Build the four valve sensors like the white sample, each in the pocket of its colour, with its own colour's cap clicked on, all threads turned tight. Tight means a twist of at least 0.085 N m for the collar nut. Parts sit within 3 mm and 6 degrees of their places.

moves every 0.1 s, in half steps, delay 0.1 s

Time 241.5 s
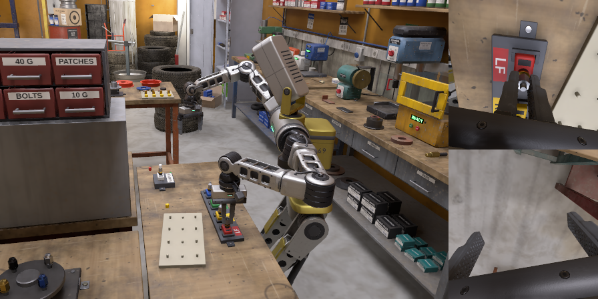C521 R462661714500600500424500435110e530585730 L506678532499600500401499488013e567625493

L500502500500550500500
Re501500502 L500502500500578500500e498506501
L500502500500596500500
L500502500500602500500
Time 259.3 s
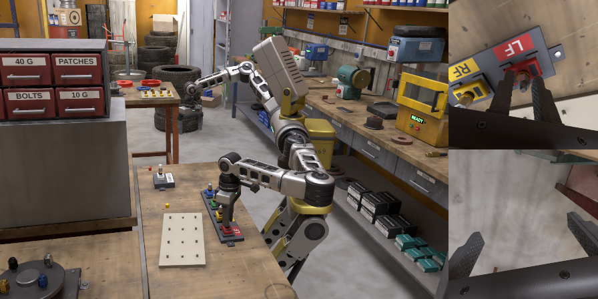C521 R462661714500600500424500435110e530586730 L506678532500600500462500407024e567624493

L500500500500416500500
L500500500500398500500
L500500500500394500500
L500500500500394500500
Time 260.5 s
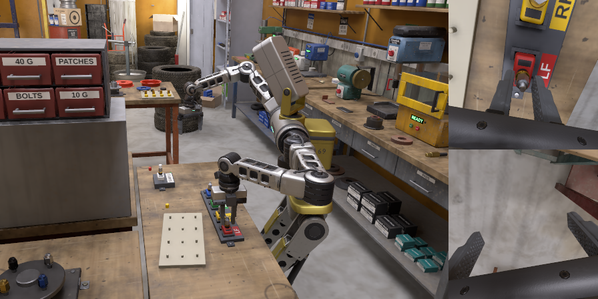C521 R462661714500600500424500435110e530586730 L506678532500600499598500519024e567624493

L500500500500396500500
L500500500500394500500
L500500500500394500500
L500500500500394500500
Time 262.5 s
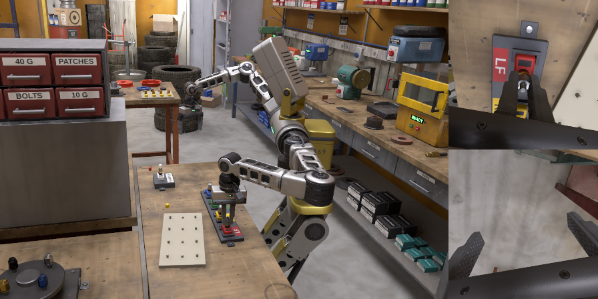C521 R462661714500600500424500435110e530587730 L506678532500600500401500486013e567624493

L500500500500504500500
L500502500500516500500
L500502500500536500500
L500502500500568500500
L500502500500594500500
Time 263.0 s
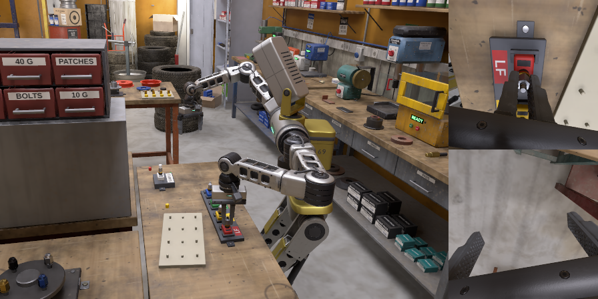C521 R462661714500600500424500435110e530587730 L506678532500600500400500495013e567624493

L500502500500606500500
L500502500500608500500
L500502500500608500500
L500502500500610500500
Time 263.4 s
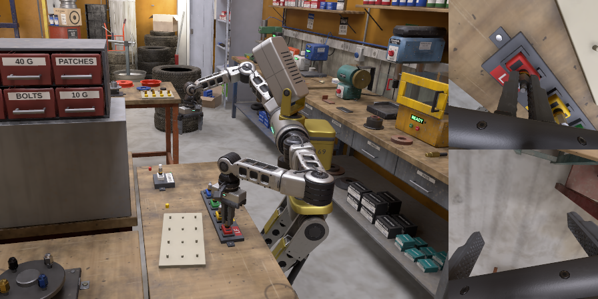C521 R462661714500600500424500435110e530587730 L506678532500600500428500569013e567624493

L500502500502610499500
Re498500501 L500502500502608499500e502506499
L500500500501608502500
L500500500501610502500
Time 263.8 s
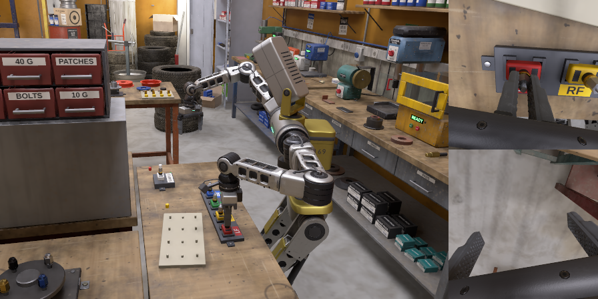C521 R462661715500600500424500435110e530587730 L506679532501600500493500600013e567624493

L502502499500608500500
L502502499500608500500
L502502499500610500500
L502500499499608498500
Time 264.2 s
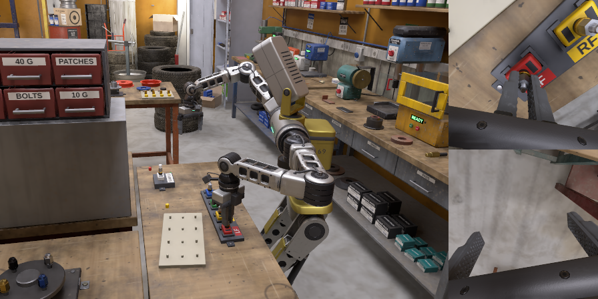C521 R462661715500600500424500435110e530587730 L506678532500600500568500573013e567624493

L502500499499608498500
L500500500500610500500
L500500500500608500500
L500500500500608500500
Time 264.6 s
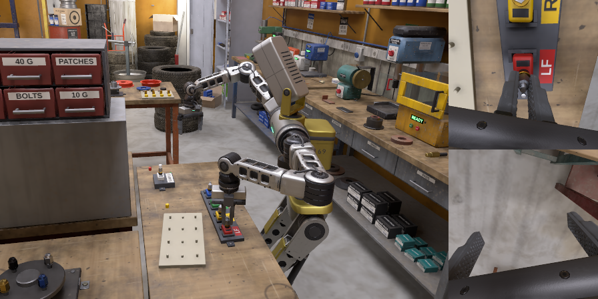C521 R462661714500600500424500435110e530587730 L506679532500600500599500488013e567624493

L500500500500610500500
Re501500502 L500500500499610498500e500508500
L502500499499608498500
L502500499500602500500
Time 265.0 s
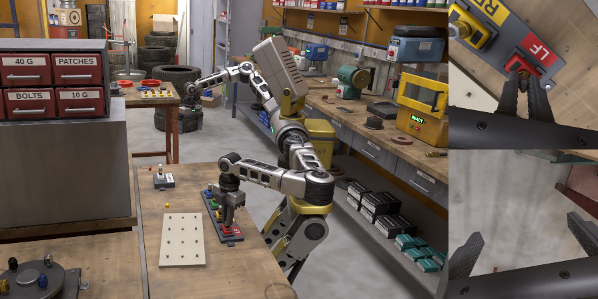C521 R462661715500600500424500435110e530587731 L506679532499600500559500419013e567624493

L502500499500564500500
L502500499499524498500
hold
hold
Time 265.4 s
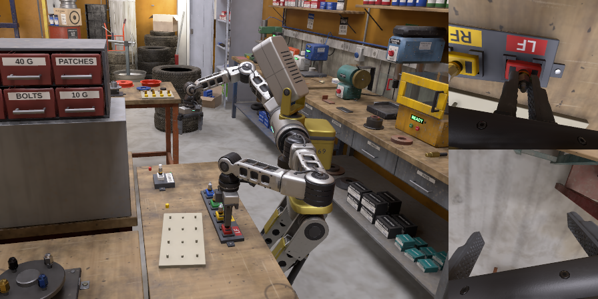C521 R462661714500600500424500435110e530587731 L506679532500600500514500401014e567624493

L502500499500502500515
hold
hold
hold
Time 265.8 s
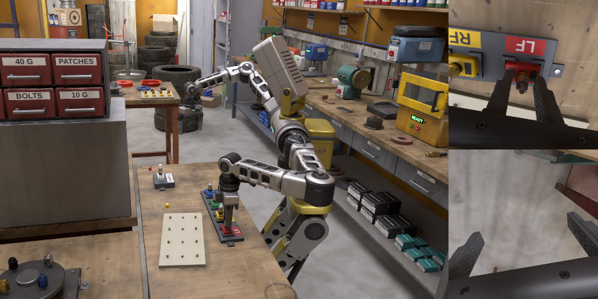C521 R462661714500600500424500435110e530587731 L506679532500600500513500401029e567624493

L498496501
L498468501
L500440500
L499428503
L499434512
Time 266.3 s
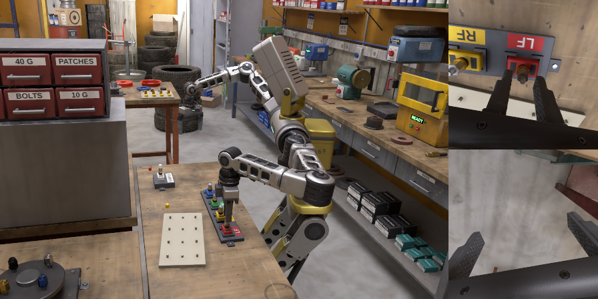C521 R462661714500600500424500435110e530587731 L506672532500600500513500401029e567624493

L497456541
L498482574
L496502595
L496514604
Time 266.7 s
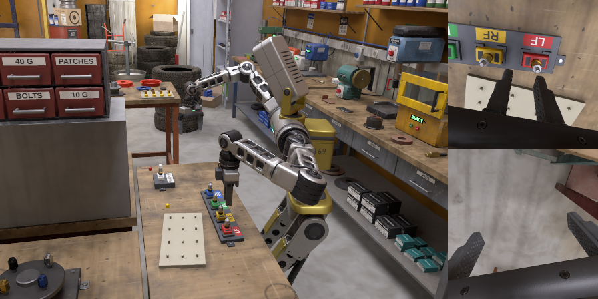C521 R462661714500600500424500435110e530587731 L506662541499600500513500401029e558623494

L496518608e398484529
L496518608
L496518608
L496520608
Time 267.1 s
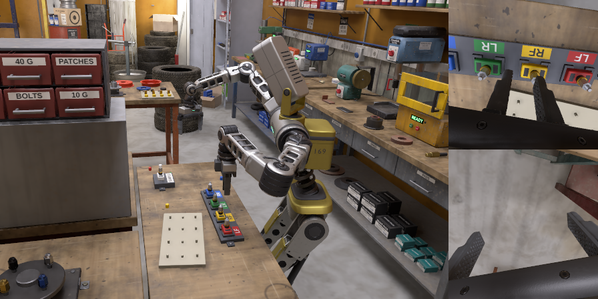C521 R462661714500600500424500435110e530587731 L505665565499600499513499401029e535620500

L496518608
L496518608
L494518609e413496597
L494518609e425496602
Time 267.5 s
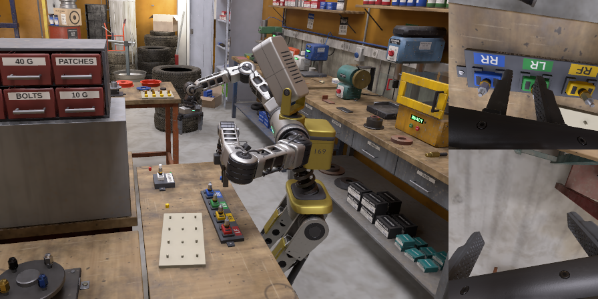C521 R462661714500600500424500435110e530587731 L504669589500600499513499401029e511619518

L496518608e436502608
L496518608e448504609
L494518609
L494518607
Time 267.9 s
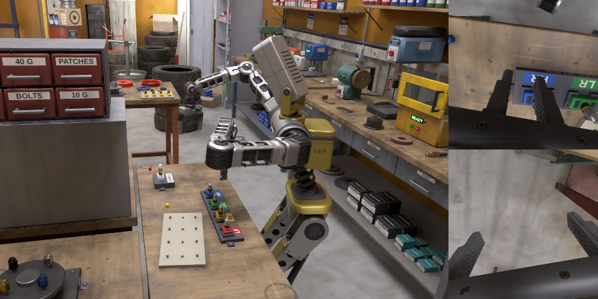C521 R462661714500600500424500435110e530586731 L503673613500600499513499401029e496619542

L494520603
L495522596
L496526571
L497528541
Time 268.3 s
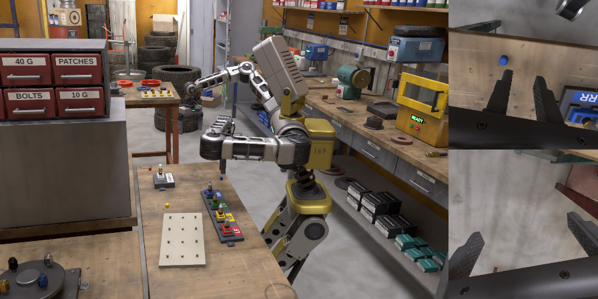C521 R462661714500600500424500435110e530586731 L502678636500600499513499401029e492621565

L497518517
hold
hold
hold
L498510501
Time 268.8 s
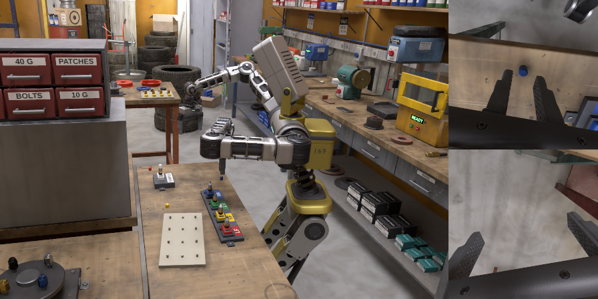C521 R462661714500600500424500435110e530586731 L502682642499600500513500401029e492624570

L498518501
L499520498
L499518498
L500518500
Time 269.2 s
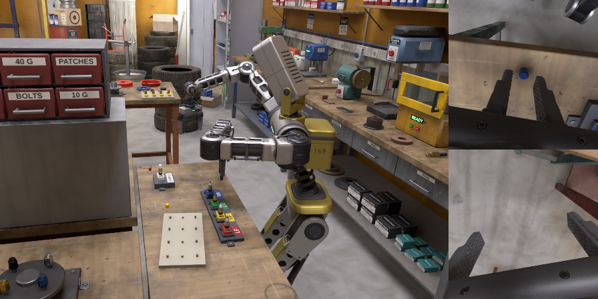C521 R462661714500600500424500435110e530587731 L502685642499600500513500401029e492625570

L500516500
L500514500
L500514500
L500510500
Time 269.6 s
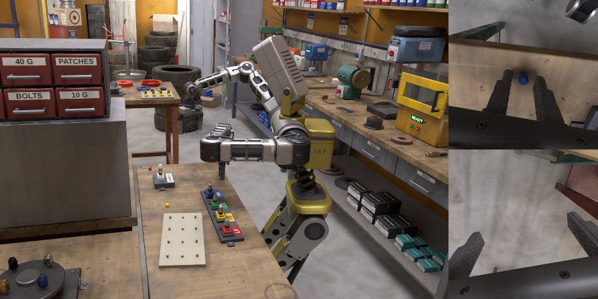C521 R462661714500600500424500435110e530587731 L502688641499600500513500401029e492627570

hold
hold
L500500500500500500471
hold
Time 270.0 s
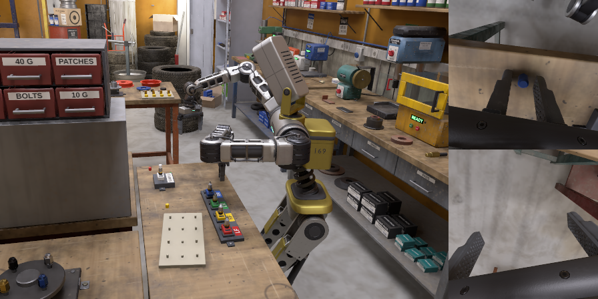C521 R462661714500600500424500435110e530587731 L502690641499600500513500401029e492628570

hold
hold
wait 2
L493484477
L487470453
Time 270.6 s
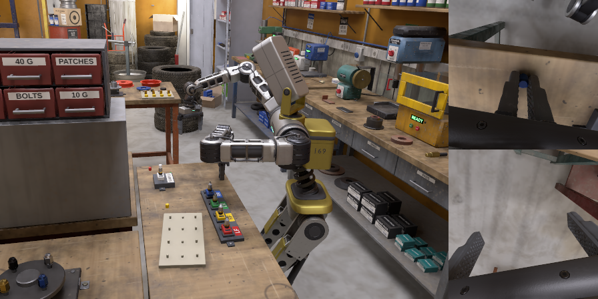C521 R462661715500600500424500435110e530587731 L502689641500600500513500401012e492628570

L482460433
L479452424
L477448420
L477450420
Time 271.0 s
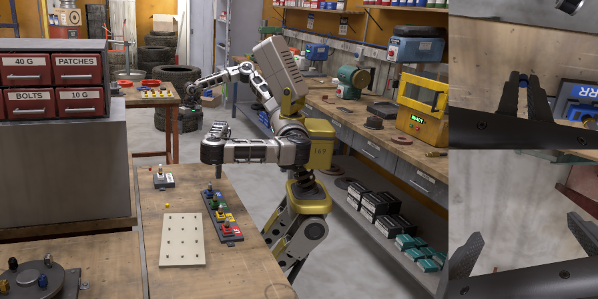C521 R462661714500600500424500435110e530587731 L498681628499600500513501401012e492623556

L477450420
L477450420
L479456424
L481466432
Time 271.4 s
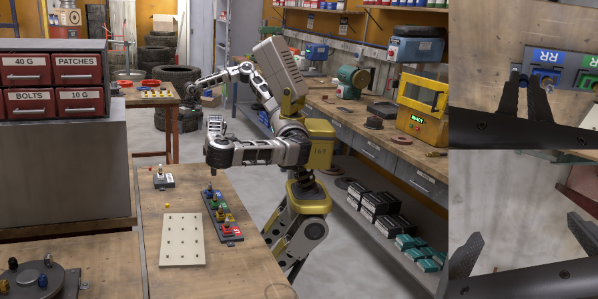C521 R462661714500600500424500435110e530587731 L492668608499600501513501401012e498618538

L486484451
L492500469
L495504485
hold
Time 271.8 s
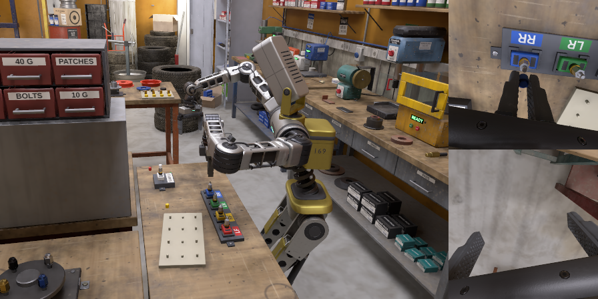C521 R462661714500600500424500435110e530587731 L490666598500600500513500401012e504617528

L501502502
hold
L500502500
L500508500
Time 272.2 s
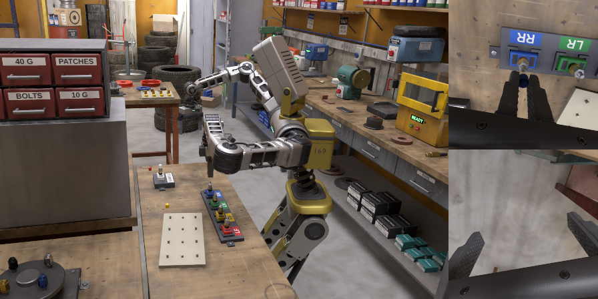C521 R462661714500600500424500435110e530587731 L490666598499600500513500401012e504617527

L503518501
L503520501e500502500
L501518502
L500516500
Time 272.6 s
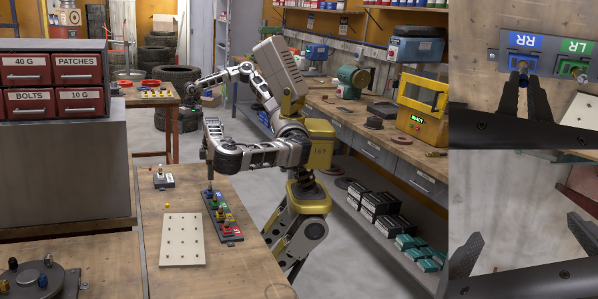C521 R462661714500600500424500435110e530586731 L490669598500600500513500401012e504618527

L500518500
L500516500
L500516500
L500510500
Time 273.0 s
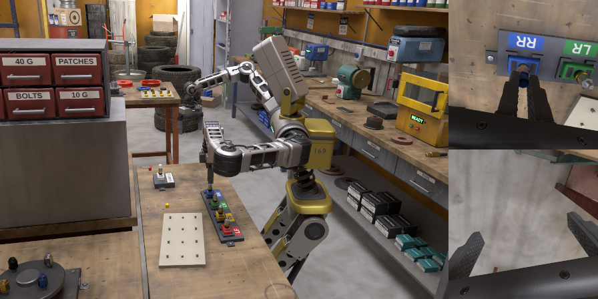C521 R462661714500600500424500435110e530586731 L490673598500600500513500401012e504620527

hold
hold
L500502500499500498510
hold
L500502500500500500500
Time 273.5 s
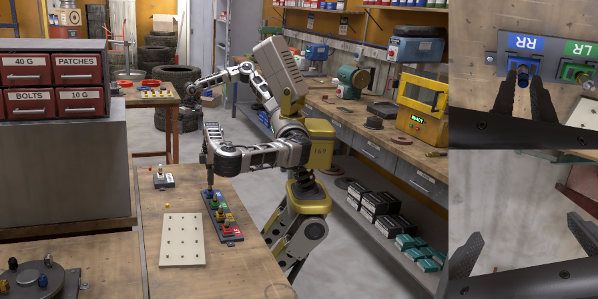C521 R462661714500600500424500435110e530586731 L490674598500600500513500401019e504620527

hold
L500496500
L500488500
L500480500
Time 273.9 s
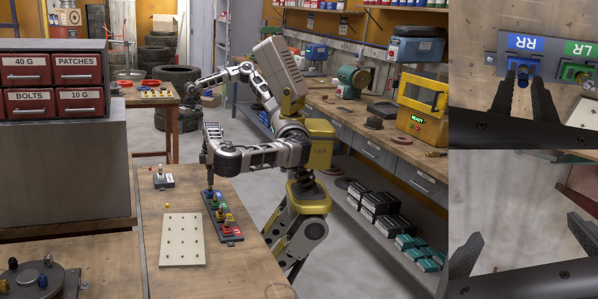C521 R462661714500600500424500435110e530586731 L490674598500600500513500401022e504620527

L500480500
L500486500
L500494500
hold
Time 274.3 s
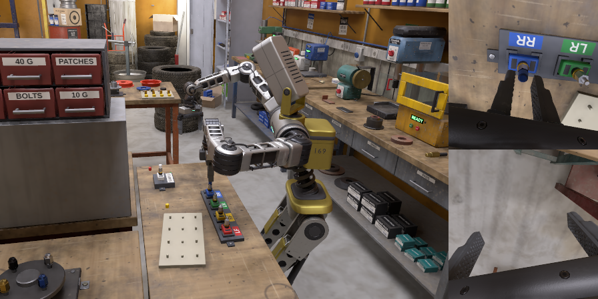C521 R462661714500600500424500435110e530586731 L490670598500600500513500401022e504618527

L500500500500500500478
hold
hold
hold
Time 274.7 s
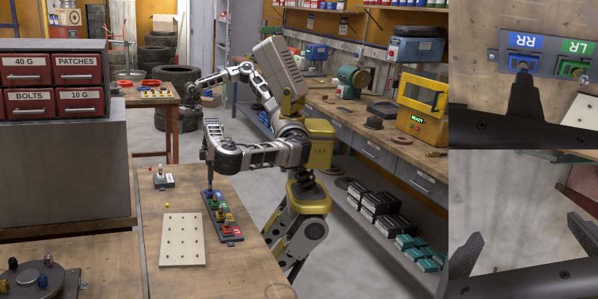C521 R462661714500600500424500435110e530586731 L490670598500600500513500401000e504618527

hold
L500506500
L500514500
L500518500
L500520500
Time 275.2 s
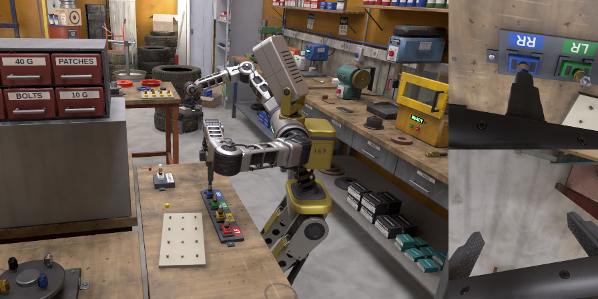C521 R462661714500600500424500435110e530586731 L490671598500600500513500401000e504619527

L500528500
L500532500
L500534500
hold
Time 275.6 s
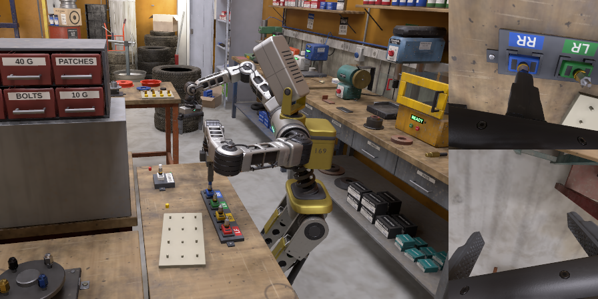C521 R462661714499600500424499435110e530586731 L490671598499600500513500401000e504619527

hold
L500508500
L497484499
L485466492
L467460482500500500529
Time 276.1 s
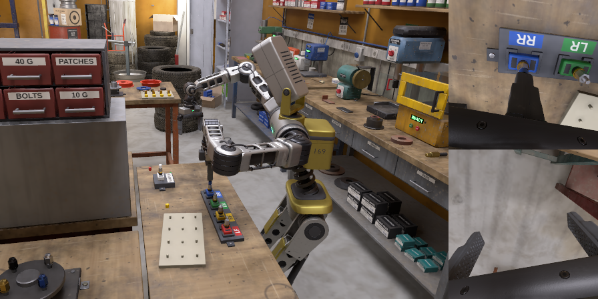C521 R462661715500600500424500435110e530587731 L489669598500600500513500401000e504619528

L442478470
L421498460
L411510454
L411516454501500502500e504504494
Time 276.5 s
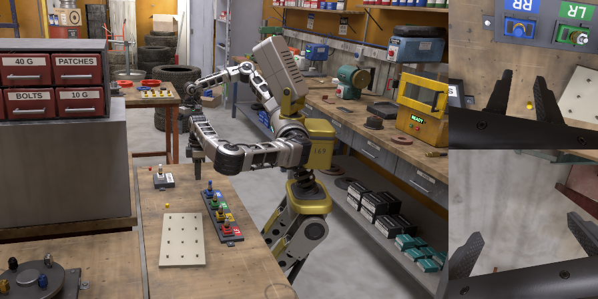C521 R462661714500600500424500435110e530586731 L475665591500600500513500401029e505618526

L412524455
L415530456
L426544462
L442554470
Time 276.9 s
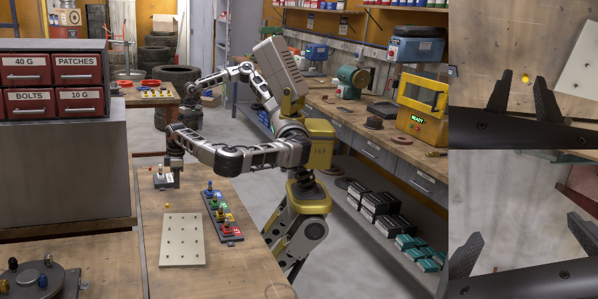C521 R462661714500600500424500435110e530586731 L459670582500600500513500401029e504620526

L463552482
L486542493
L497524499
hold
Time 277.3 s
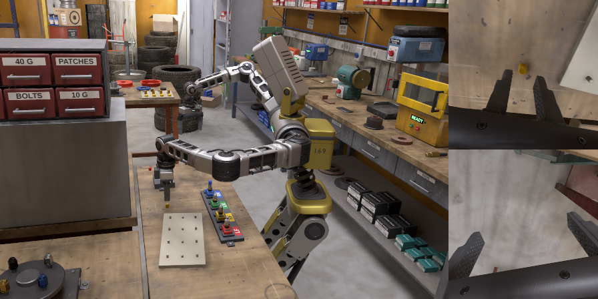C521 R462661714500600500424500435110e530586731 L450681577500600500513500401029e503624528

hold
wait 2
L500510500
L500520500
L500522500
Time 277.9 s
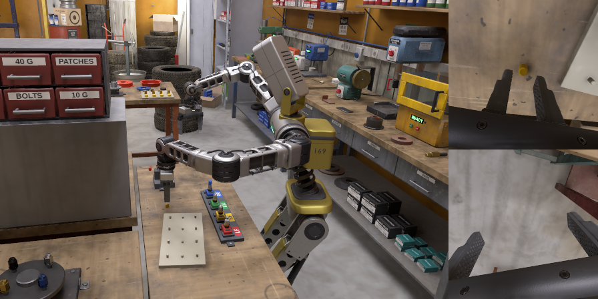C521 R462661714500600500424500435110e530586731 L450682577500600500513500401029e503625528

L499520503
L499518503
L500516500
L501516497
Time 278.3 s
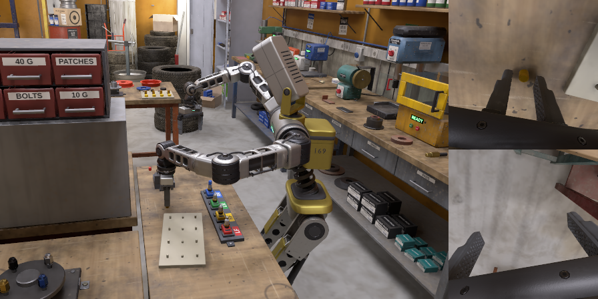C521 R462661714500600500424500435110e530586731 L450687578500600500513500401029e503627529

L500514500
L500508500
hold
hold
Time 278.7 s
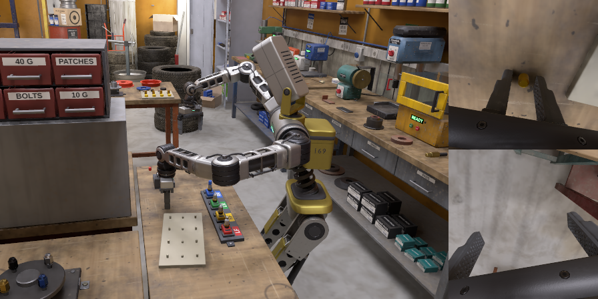C521 R462661714500600500424500435110e530586731 L450689578500600500513500401029e503628529

L500500500500500500471
hold
hold
hold
